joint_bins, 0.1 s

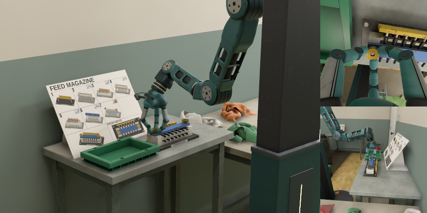R joints 3 17 88 39 -94 109, 490 52 78, -1 1 -100, -25 -97 0, 22, tips 0 -22 152, 16 9 151, -15 9 151. Torso joints 836. Base. Camera -1051 1246 707, 76 -60 -27, -62 -78 0

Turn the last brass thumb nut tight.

128 128 128 128 128 128 13 128 120 132 136 133 134 120 134 134 128 128 128 128
